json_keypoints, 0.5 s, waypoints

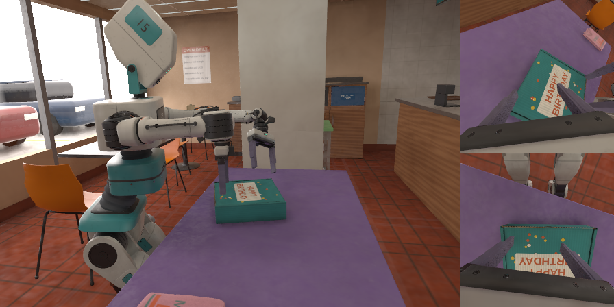R 372 -27 113, 0 0 -100, 14 99 0, 123. L 552 75 145, -3 -61 -80, -80 -46 39, 105. Base. Camera 321 -1222 529, 6 97 -23, 100 -8 -4
{"right": {"points": [371.7, -27.2, 232.8, 361.7, -98.2, 112.8, 382.3, 43.7, 112.8]}, "left": {"points": [555.7, 147.6, 240.6, 501.9, 46.0, 169.4, 601.4, 103.9, 121.0]}, "base": [0.0, 0.0, 0.000]}

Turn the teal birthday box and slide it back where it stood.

{"right": {"points": [431.4, -104.7, 239.1, 405.6, -174.1, 119.1, 457.2, -35.4, 119.2]}, "left": {"points": [476.1, 179.5, 247.2, 420.8, 88.3, 155.0, 529.9, 180.7, 116.9]}}
